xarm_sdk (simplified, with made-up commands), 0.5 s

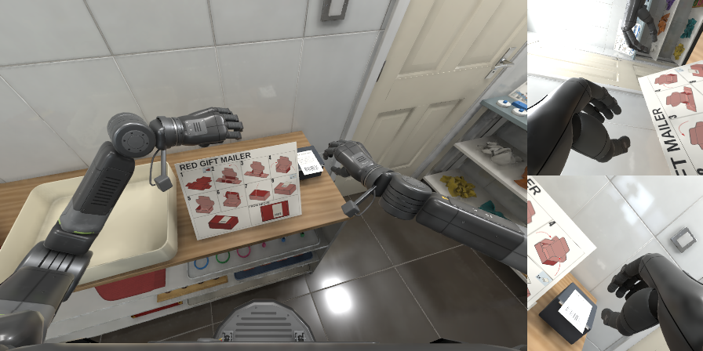R 484 -198 1012, 61 12 -79, 68 43 59, 24, tips 15 27 124, 21 66 126, 4 66 126, -12 67 122, -28 69 109. L 495 94 1096, 67 -26 -69, -1 93 -36, 34, tips 15 -22 124, 21 -71 125, 4 -72 125, -12 -72 122, -28 -74 109. Base. Head 0 50. Camera 70 -1 1450, 64 0 -77, 0 -100 0
right.set_servo_cartesian([484.3, -197.6, 1012.0, 143.0, 10.1, 114.6])
right.set_gripper_position(216)
right.move_thumb(14.9, 27.0, 124.2)
right.move_index(21.1, 66.5, 125.7)
right.move_middle(4.1, 66.4, 125.5)
right.move_ring(-12.5, 67.2, 121.8)
right.move_little(-27.6, 69.1, 109.0)
left.set_servo_cartesian([495.0, 93.5, 1095.9, -152.6, 38.7, -161.7])
left.set_gripper_position(300)
left.move_thumb(15.0, -22.4, 124.5)
left.move_index(20.8, -71.0, 125.1)
left.move_middle(4.1, -71.7, 125.1)
left.move_ring(-12.1, -72.2, 121.8)
left.move_little(-27.7, -74.2, 109.0)
base.move(0.0, 0.0, 0.0)
head.move(0.0, 50.0)

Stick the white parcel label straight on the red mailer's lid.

right.set_servo_cartesian([525.4, -217.5, 951.8, 140.1, 0.2, 90.9])
right.set_gripper_position(221)
right.move_thumb(15.0, 27.0, 124.3)
right.move_index(21.1, 65.8, 125.8)
right.move_ring(-12.5, 67.1, 121.8)
right.move_little(-27.6, 68.4, 108.9)
left.set_servo_cartesian([495.7, 94.2, 1095.6, -152.5, 38.7, -161.6])
left.set_gripper_position(303)
left.move_thumb(15.1, -22.3, 124.7)
left.move_index(20.7, -71.1, 125.1)
left.move_middle(4.1, -72.3, 125.3)
left.move_little(-27.6, -74.1, 109.0)
base.move(-0.1, 0.2, 0.0)
